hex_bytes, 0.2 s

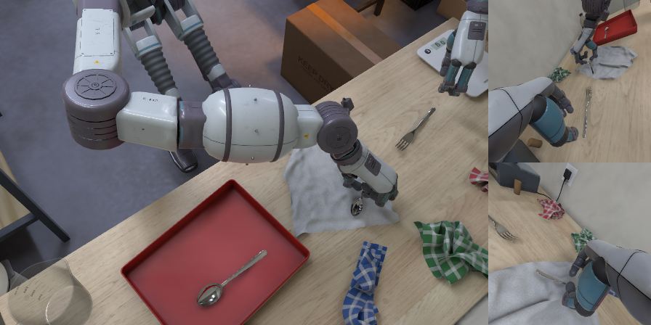R 284 908 441, 0 100 0, 87 0 -49, 5, tips 24 40 133, 26 76 135, 9 54 93. L 504 813 713, 1 100 -1, 16 1 99, 34, tips 21 -31 153, 29 -85 155, 6 -85 155. Base. Camera 1790, 0 87 50, 100 0 0

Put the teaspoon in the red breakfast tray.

8067ED85E7FF7FF7D2F5B800800800800800800800800800800800800800800800B78800800800800800800800800800800800800
